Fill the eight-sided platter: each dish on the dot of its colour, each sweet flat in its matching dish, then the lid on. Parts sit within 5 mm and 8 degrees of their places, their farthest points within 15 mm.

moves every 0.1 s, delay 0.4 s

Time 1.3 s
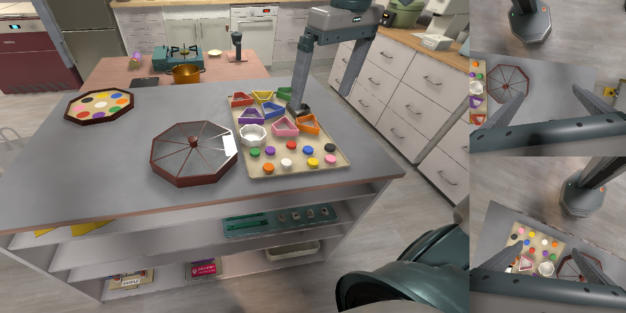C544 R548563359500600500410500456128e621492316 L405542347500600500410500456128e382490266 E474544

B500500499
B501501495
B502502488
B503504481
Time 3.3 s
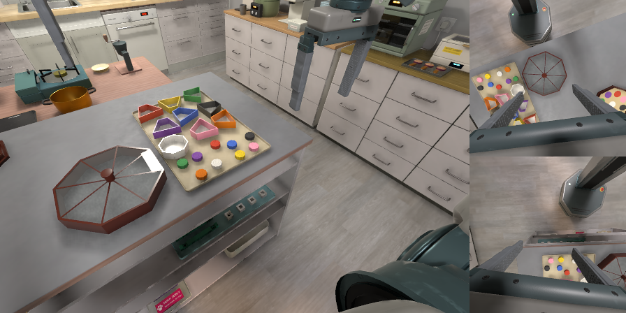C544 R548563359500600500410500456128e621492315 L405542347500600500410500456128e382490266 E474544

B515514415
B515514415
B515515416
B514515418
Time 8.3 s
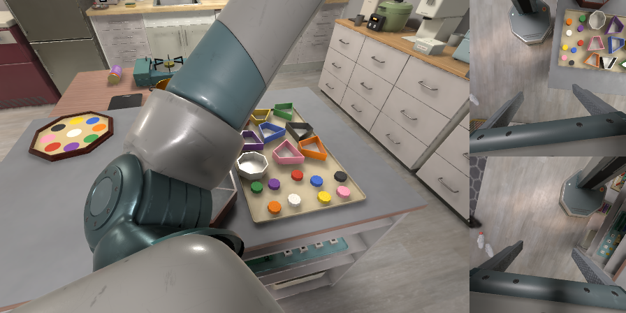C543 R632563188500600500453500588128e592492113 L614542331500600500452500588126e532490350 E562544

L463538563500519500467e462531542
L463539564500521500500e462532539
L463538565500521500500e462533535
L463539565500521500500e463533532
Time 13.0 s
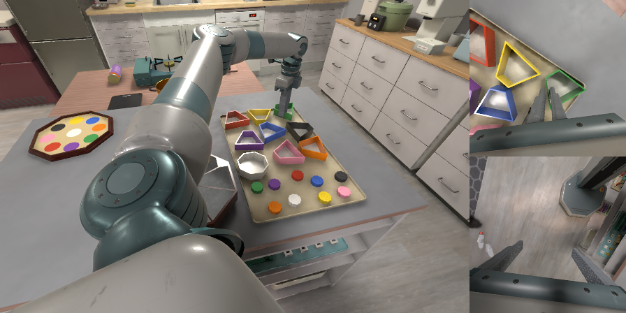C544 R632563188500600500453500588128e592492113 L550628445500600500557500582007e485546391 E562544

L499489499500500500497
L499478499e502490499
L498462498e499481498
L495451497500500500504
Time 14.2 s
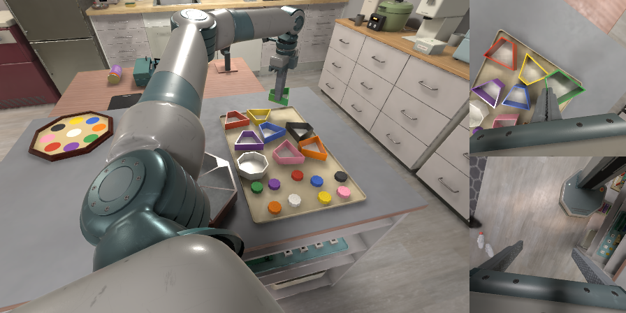C544 R632563188500600500453500588128e592492113 L542609444500600500557500582002e475539391 E562544

L417499480499503501500
L417499480
L416499481500503500500e439540469
L416499481e444540467
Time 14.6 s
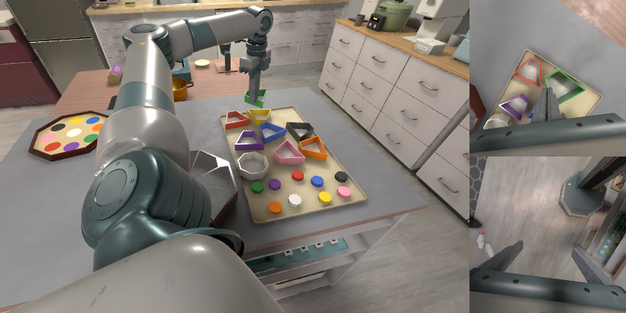C544 R632563188500600500453500588128e592492113 L514608437501600500560499580002e448545387 E562544

L417500480500503500500e447534464
L417500480499502501500e448518461
L416500480499503501500e447500458
L415498480e447486455
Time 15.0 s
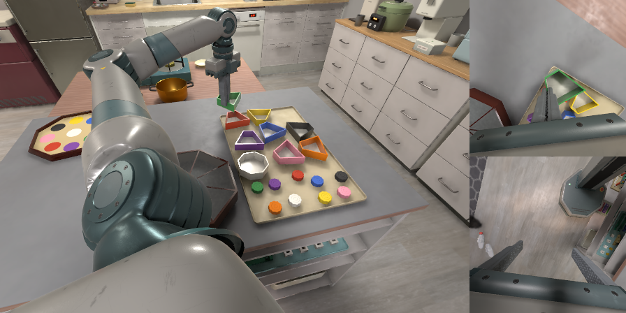C544 R632563188500600500453500588128e593492113 L487608431501600501562499579002e425556379 E562544

L415497480500503501500e448473452
L416496481e450463448
L417496481501502501500e456464449
L417496482501502501500
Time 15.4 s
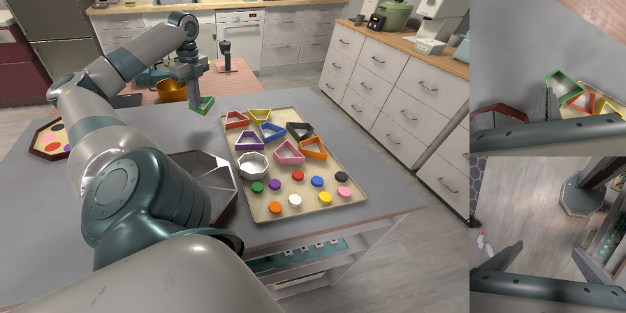C544 R633563188500600500453500588128e593492113 L460609425501600500564500577002e408565366 E562544

L417497481501503501500
L417499481
L417499480500502500500e477500459
L417499481500502500500e481501463
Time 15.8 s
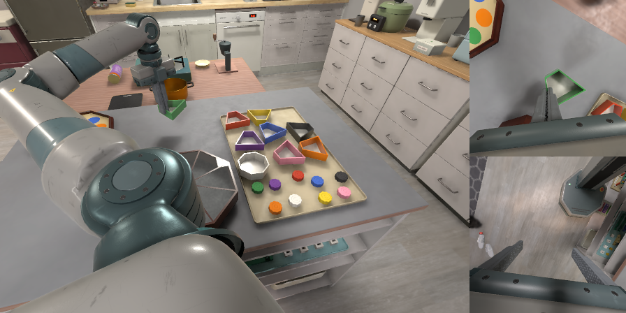C543 R633564189500600500453500588128e593493114 L433609419500600500566500575002e391556349 E562544

L417499481500503500500e484502466
L417498481
L418498480500502501500
L421499481
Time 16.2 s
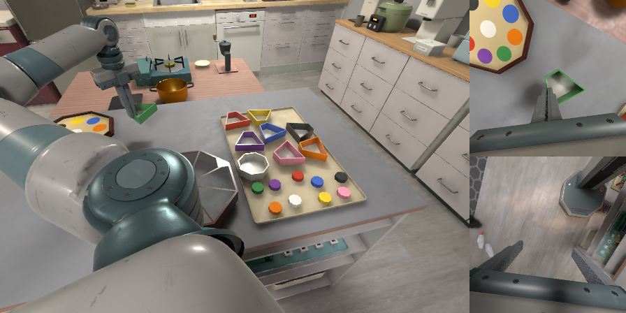C543 R633564189500600500453500588128e593492114 L405609413500600500568500573002e382553334 E562544

L431504483
L445509487
L463516491
L479520495
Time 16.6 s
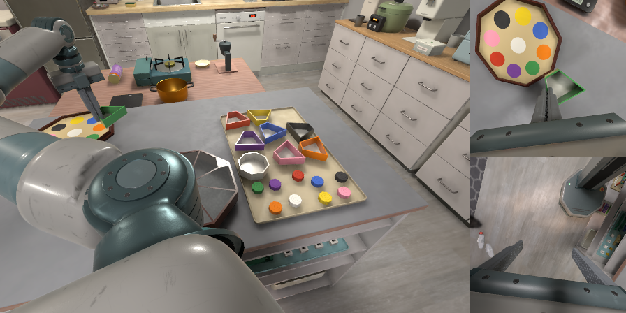C543 R633563189500600500453500588128e593492114 L378608407501600500570500571002e377552324 E562544

L491516497
hold
hold
hold
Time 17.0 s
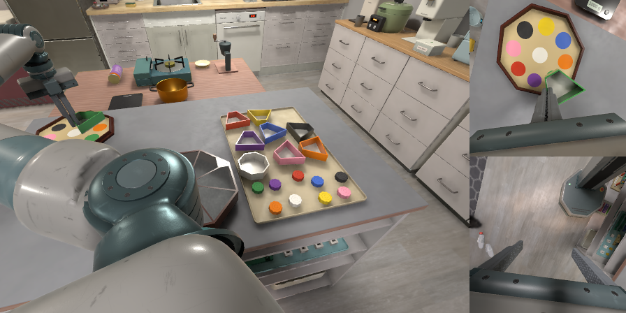C543 R633563189500600500453500588128e594492114 L362611403501600500570500571002e376552320 E562544

hold
L500499500
hold
hold
hold
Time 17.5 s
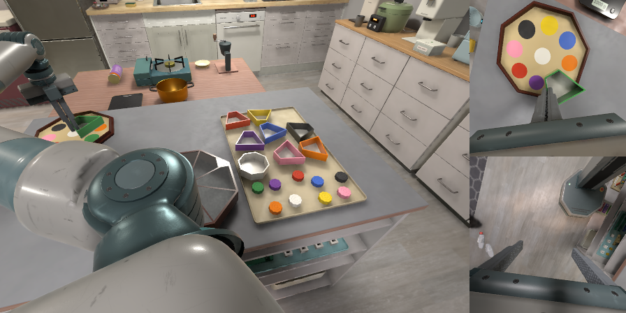C543 R633563189500600500453500588128e593492114 L359615402500600500570500571002e375554319 E562544

hold
hold
hold
hold
hold
L501499499
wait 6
L500503499
L500508499
L499513499
L499515499
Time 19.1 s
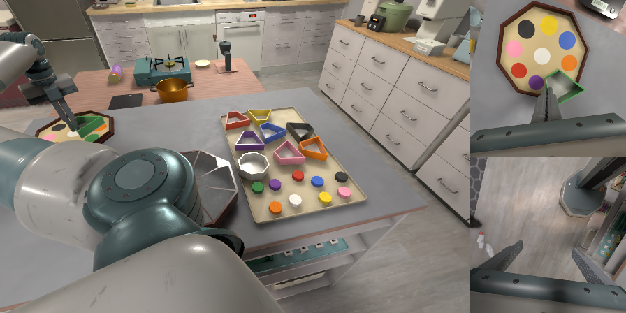C543 R633563189500600500453500588128e593492114 L360616403500600500570500571002e375555320 E562544

L498515500
L497514500
L498513500
L498513499
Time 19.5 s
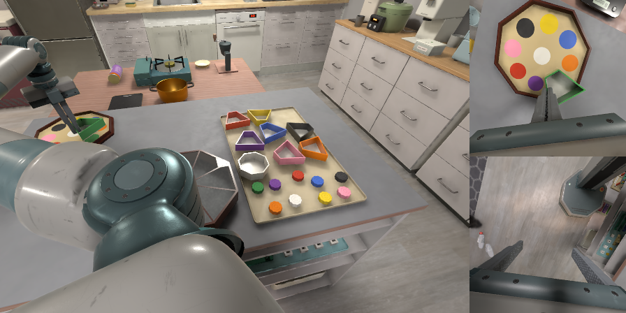C543 R633563189500600500453500588128e593492114 L360619403500600500570500571002e375556319 E562544

L499511499
L500508499
hold
hold
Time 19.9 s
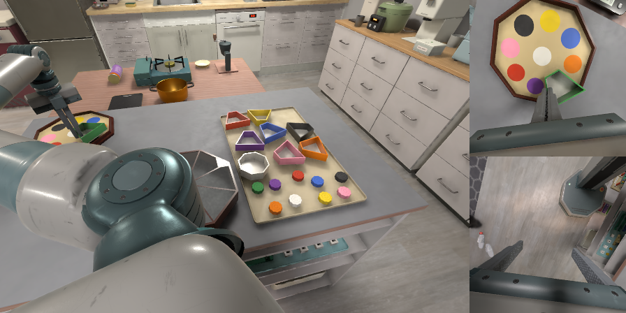C543 R633563189500600500453500588128e593492114 L359624403500600500570500571002e376558320 E562544

L500500500
hold
L500499500
hold
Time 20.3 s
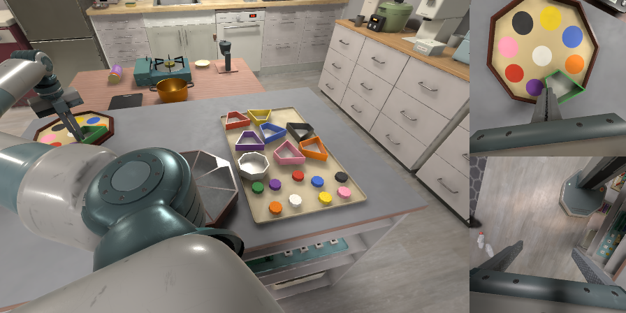C543 R633563189500600500453500588128e593492114 L359627403500600500570500571002e376560320 E562544

L500498499500500500510
hold
L500499499
hold
L500494499
L500485499
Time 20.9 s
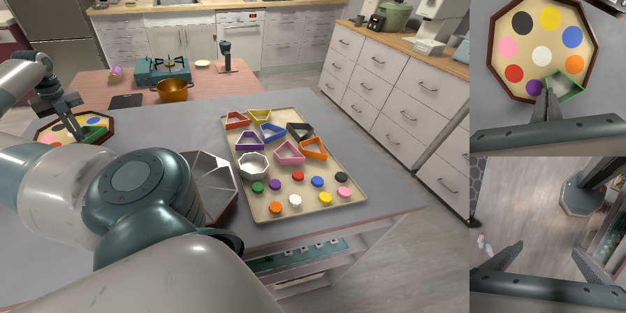C543 R633563189500600500453500588128e593492114 L359627403500600500570500571013e376560320 E562544

L503473499
L508463500
L521463501500498500500
L536471502500495500500e500493500
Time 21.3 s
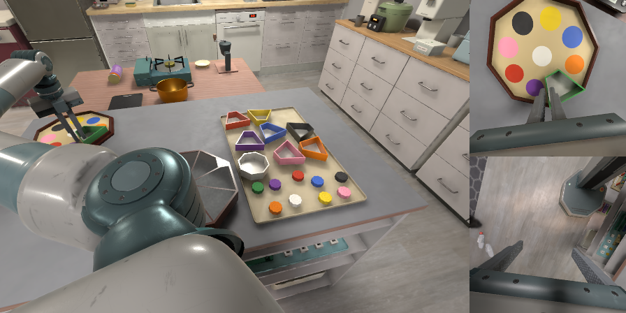C543 R633563189500600500453500588128e593492114 L359627403500600500570500571012e376560320 E562544

L554483503500489500500e500498500
L568492505500483500500e502504505
L578496505500477499500
L583498506500471499500
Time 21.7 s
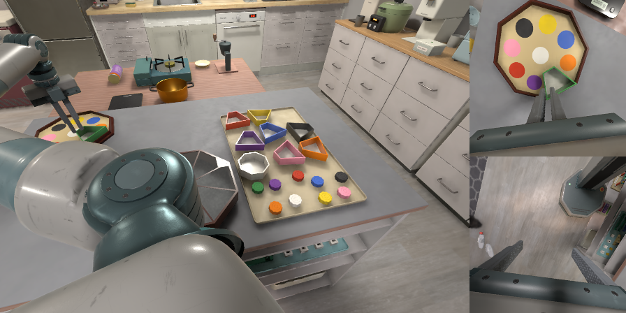C543 R633563189500600500453500588128e593492114 L362615403500600500569500572012e376555320 E562544

L584499506500467499500
L585500506500465499500
L585500506500465499500e514504531
L585499505500464499500e518504537
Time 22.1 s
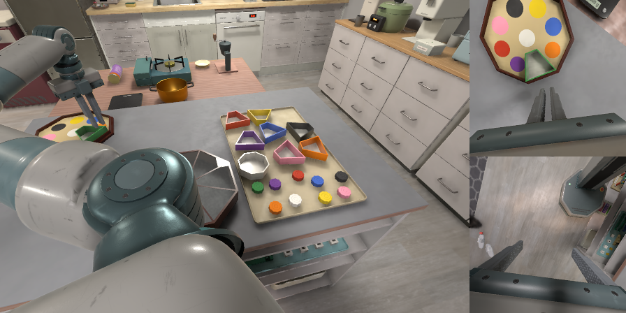C543 R633563189500600500453500588128e593492114 L384612405499600500554500584012e376555321 E562544

L585499505500464499500e521503540
L584499505500464499500e524499542
L584499505500464499500e528500545
L584499505500464499500e533499548
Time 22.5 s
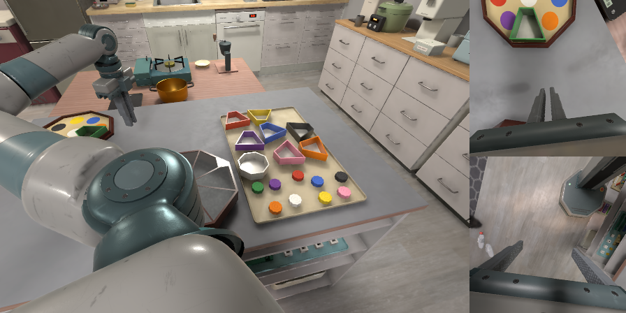C543 R633563189500600500453500588128e593492114 L412612408499600500518500598012e379555328 E562544

L584499506500464499500e536497549
L584499506500464499500e543497550
L584499505500464499500e546497550
L584498505500465499500e551497549
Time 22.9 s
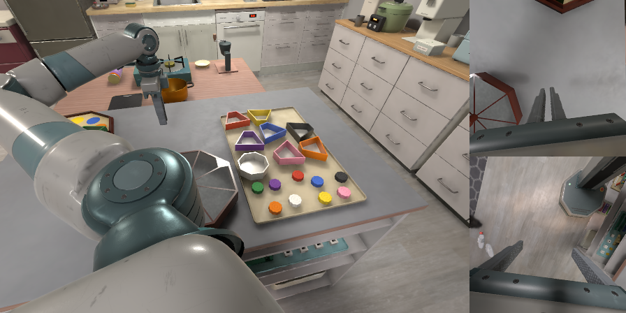C543 R633564189500600500453500588128e593492114 L436613410499600500482500598012e386556342 E562544

L584499505500465499500e555497548
L584499505500464499500
L584499505500464500500
L584499505501464500500
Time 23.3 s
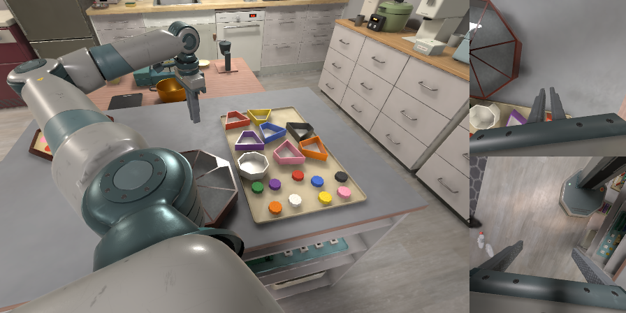C543 R633563189500600500453500588128e593492114 L468612412499600500440500580012e399555359 E562544

L584499505501464500500
L584499505501464499500
L584498505501464499500
L583499505500465499500e577498522
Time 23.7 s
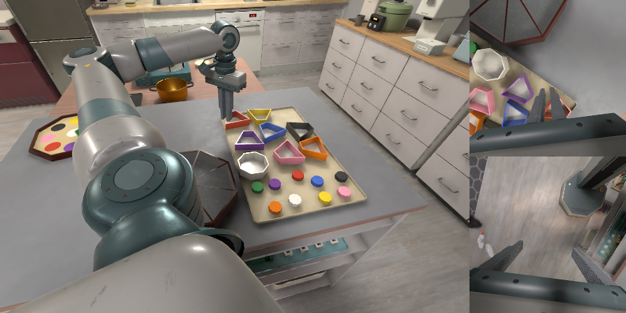C544 R633563189500600500453500588128e593492113 L492612414499600500416500555012e418553374 E562544

L584499505500466499500e580497518
L584498505501469499500e582496514
L583498505501474499500e581495508
L582498506501480499500
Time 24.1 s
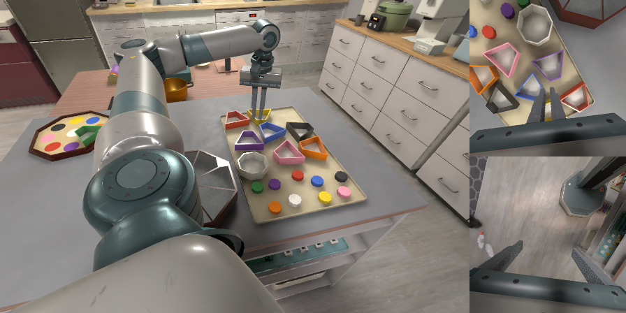C544 R632563188500600500453500588128e592492113 L523612417499600500401499512012e441553386 E562544

L574502505501486499500
L562508504
L544515503
L526521502
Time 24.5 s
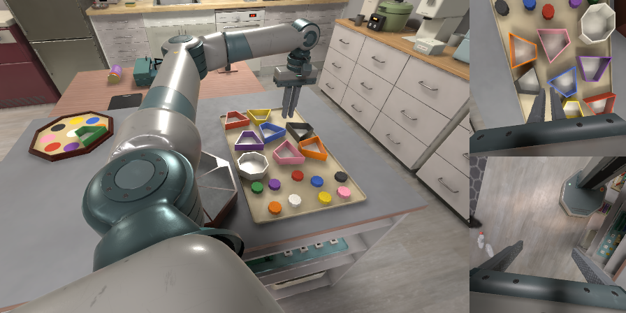C544 R632563188500600500453500588128e592492113 L551612419499600499403499478012e468552391 E562544

L512520501
L504513500
L500506500
hold
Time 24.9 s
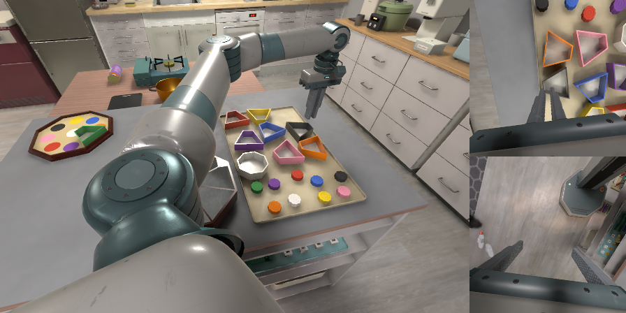C544 R632563188500600500453500588128e592492113 L570615421499600499405499469012e490552391 E562544

hold
hold
hold
hold
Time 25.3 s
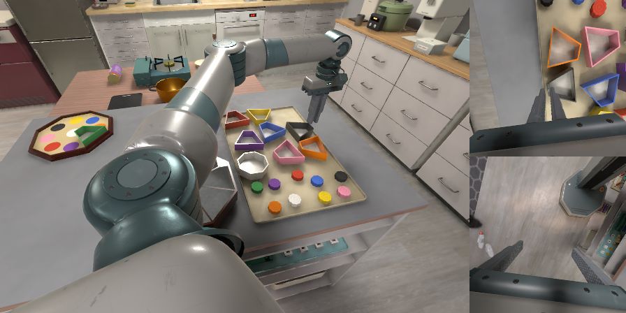C544 R632563188500600500453500588128e592492113 L573620421500600500405500469012e493554390 E562544

hold
hold
L498499499
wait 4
L500504499
L500509499
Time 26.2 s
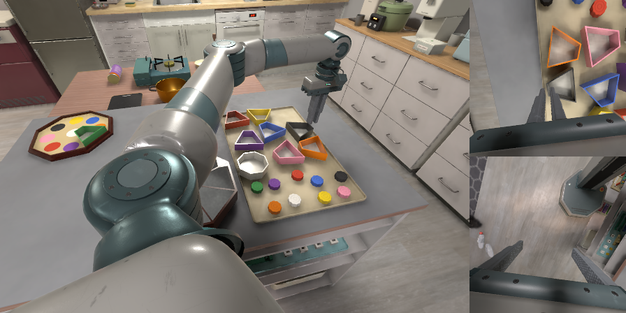C544 R632563188500600500453500588128e592492113 L572620421500600500405500469012e493554390 E562544

L499514499
L499516500
L499514500
L500511500
L499507499
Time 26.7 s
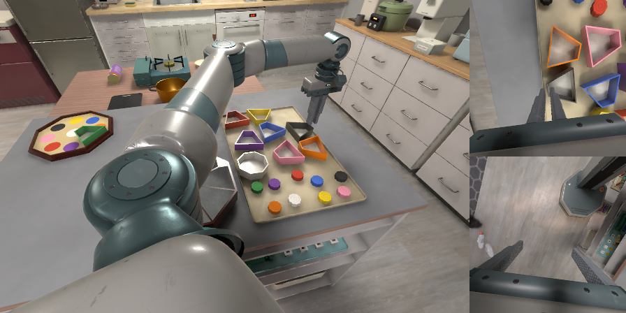C544 R632563188500600500453500588128e592492113 L572621421500600500405500469012e493555390 E562544

hold
L499500499
L499499499500500500496
hold
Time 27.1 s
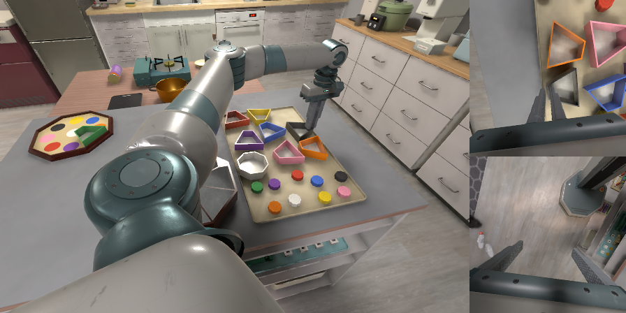C544 R632563188500600500453500588128e592492113 L572626421500600500405500469012e493557390 E562544

L500499499500500500496
L500499499500500500497
hold
hold
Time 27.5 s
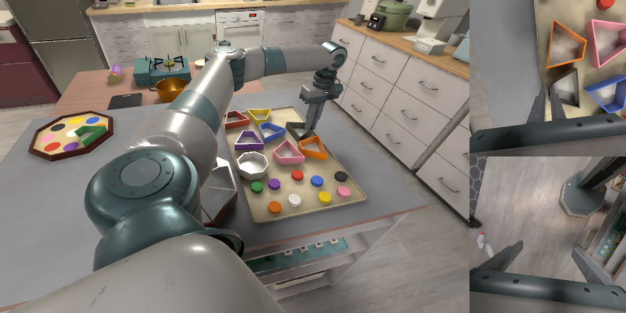C544 R632563188500600500453500588128e592492113 L572628421500600500405500469012e493557390 E562544

hold
hold
L499488500500500500497
L499476500
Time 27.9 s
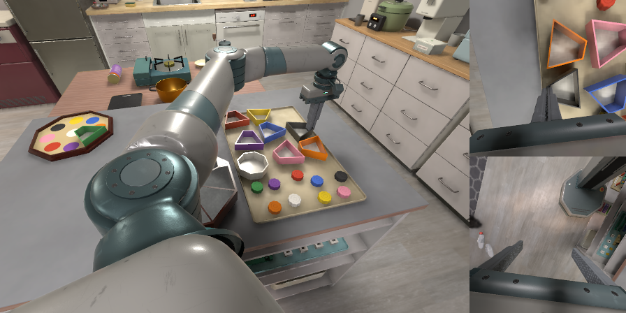C544 R632563188500600500453500588128e592492113 L572628421500600500405500469002e493557390 E562544

L497458500e500482501
L493447499500500500504e497476500
L481445500
L467454501500502501500
L447469502500504500500
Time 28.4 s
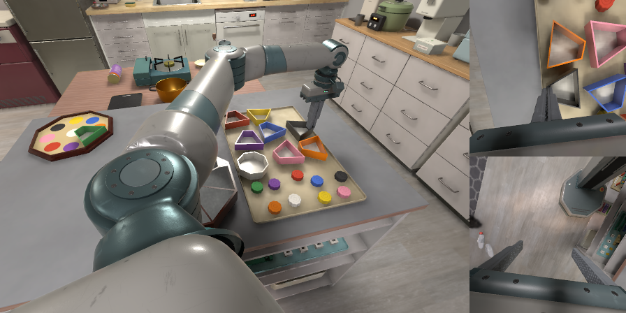C544 R632563188500600500453500588128e592492113 L572625421500600500405500469002e493556390 E562544

L431483504500505500500
L419493505500507500500
L414497505499508501500
L413498504499510501500
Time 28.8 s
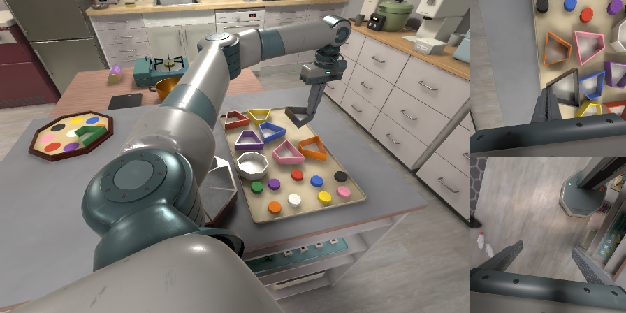C543 R632563188500600500453500588128e592492113 L568609421500600500405500469002e488549391 E562544

L413499504499510501500
L414499504500510501500
L413499504500510501500
L413498504500510501500
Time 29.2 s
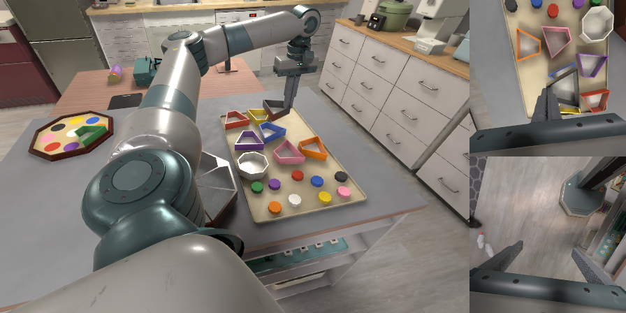C544 R632563188500600500453500588128e592492113 L544605423501600501403501476002e465550391 E562544

L413498504500510500500
L413498504500510500500e440505471
Re501501502 L413499504500510500500e445507469
L413499504500510501500e449507467
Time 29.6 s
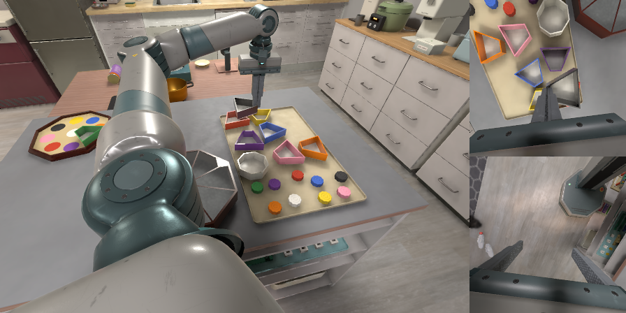C544 R632563188500600500453500588128e592492113 L515605425500600500401500488002e441552386 E562544

L413499504500510501500e454507467
L413499504500510501500e457508466
L413499504500510501500e461505467
L413499504500510501500e463496467
